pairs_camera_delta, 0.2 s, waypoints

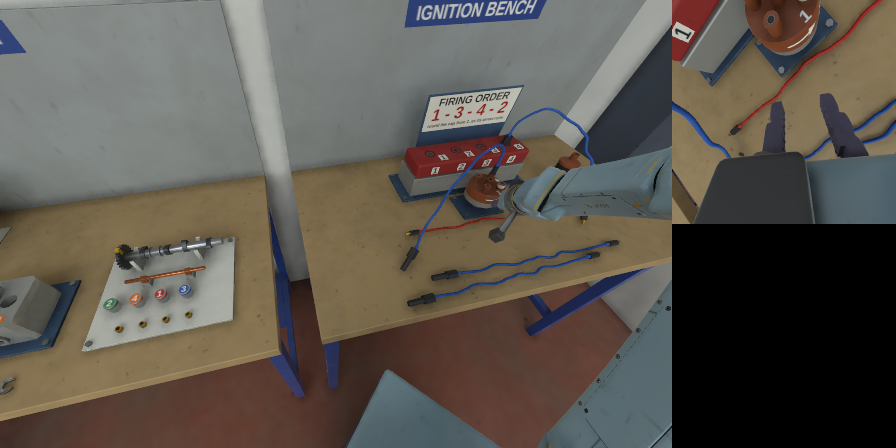R 415 -51 683, 8 2 100, 95 31 -9, 36. Base. Camera 630, 0 -65 -76

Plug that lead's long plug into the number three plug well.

position x=-48 y=+28 z=-10 rotation rx=-6.0 ry=-3.2 rz=+9.3 | base forward=+0 left=+0 turn_left=+0.0
